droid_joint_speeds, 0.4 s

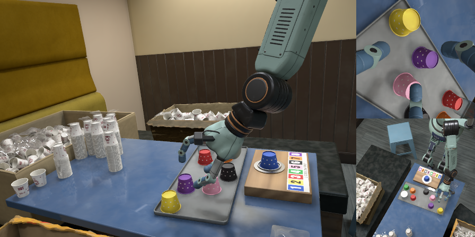R joints -33 54 95 55 -26 26, 565 303 103, 65 6 -76, 46 -83 33, 68, tips 0 -42 147, 37 21 147, -36 21 147. Torso joints 259. Camera 284 823 419, 50 -81 -29, -86 -49 -10

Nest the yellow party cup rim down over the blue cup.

[-0.03, 0.27, -0.54, 0.55, 0.14, -0.62, 0.52, 0.000, 0.000, 0.000, 0.000, 0.000, 0.000, 0.000, 0.000, 0.000, 0.000]
